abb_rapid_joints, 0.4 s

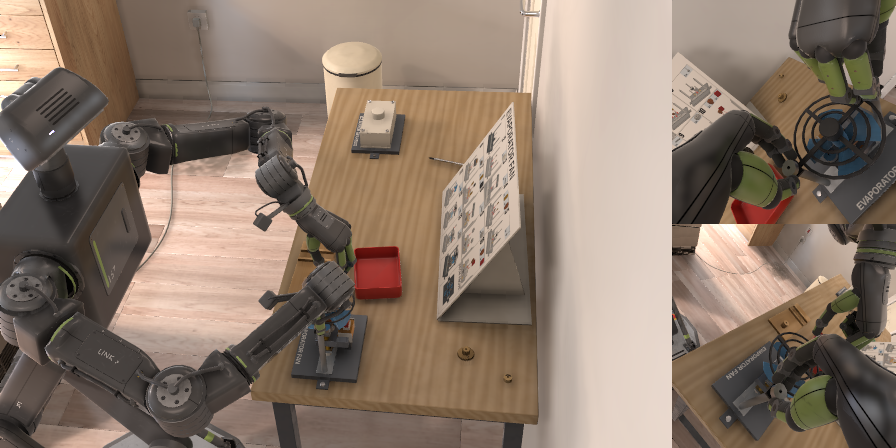R joints 80 25 -71 79 110 -83 -58, 479 -31 1011, 0 0 -100, -35 94 0, 14, tips 15 32 125, 24 62 125, 6 62 126, -10 40 66, -21 39 60. L joints 71 41 -65 120 52 -87 56, 476 112 1011, 0 -1 -100, -97 24 0, 15, tips 14 -31 125, 24 -60 126, 6 -61 125, -10 -40 66, -21 -39 59. Torso joints 435. Base. Camera 781 -1083 2193, -18 74 -65, 98 18 -7
T_ROB_R: MoveAbsJ [80.1,24.7,-71.2,78.6,109.6,-82.8,-58.1], vmax, fine, tool0;
T_ROB_R: g_MoveTo 14.4;
T_ROB_R: Set_thumb [15.3,32.2,124.6];
T_ROB_R: Set_index [23.8,61.8,125.4];
T_ROB_R: Set_middle [6.4,61.5,125.8];
T_ROB_R: Set_ring [-9.9,40.2,66.1];
T_ROB_R: Set_little [-21.4,38.9,60.0];
T_ROB_L: MoveAbsJ [70.9,41.4,-64.6,119.6,51.9,-87.2,55.8], vmax, fine, tool0;
T_ROB_L: g_MoveTo 14.9;
T_ROB_L: Set_thumb [14.3,-30.6,124.6];
T_ROB_L: Set_index [24.3,-60.3,125.9];
T_ROB_L: Set_middle [6.3,-60.7,125.2];
T_ROB_L: Set_ring [-9.6,-40.3,66.2];
T_ROB_L: Set_little [-21.2,-38.6,59.4];
Set_torso [435.2];
Set_base [0.0,0.0,0.0];

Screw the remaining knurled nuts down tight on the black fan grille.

T_ROB_R: MoveAbsJ [79.9,31.2,-72.8,91.2,100.6,-70.1,-32.8], vmax, fine, tool0;
T_ROB_R: g_MoveTo 0.0;
T_ROB_R: Set_thumb [15.5,43.8,120.3];
T_ROB_R: Set_index [22.7,57.5,123.8];
T_ROB_R: Set_middle [6.4,56.9,123.0];
T_ROB_R: Set_ring [-9.9,40.2,61.9];
T_ROB_R: Set_little [-20.4,40.0,55.9];
T_ROB_L: MoveAbsJ [72.1,46.0,-65.4,116.0,64.6,-73.4,31.2], vmax, fine, tool0;
T_ROB_L: g_MoveTo 0.0;
T_ROB_L: Set_thumb [16.9,-48.1,118.3];
T_ROB_L: Set_index [22.0,-52.1,122.6];
T_ROB_L: Set_middle [6.0,-54.2,121.8];
T_ROB_L: Set_ring [-9.5,-40.3,62.0];
T_ROB_L: Set_little [-20.2,-38.6,56.4];
Set_base [0.0,0.2,0.0];
